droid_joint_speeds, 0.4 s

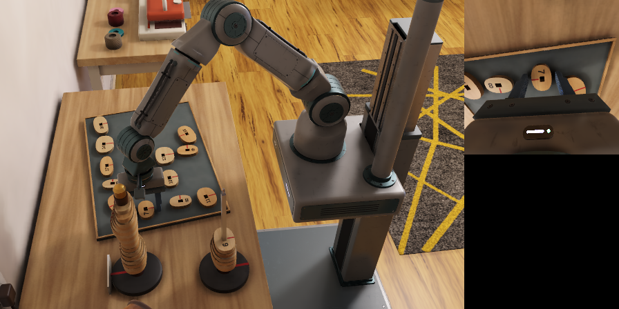R joints -3 41 22 99 -20 44 118, 562 177 24, 0 1 -100, 99 12 0, 56. Torso joints 497. Base. Camera 438 1070 1014, -9 -73 -67, -99 11 1

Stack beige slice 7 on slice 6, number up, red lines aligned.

[0.00, 0.00, 0.00, 0.00, 0.00, 0.00, 0.00, 0.67, 0.000, 0.000, 0.000, 0.000]
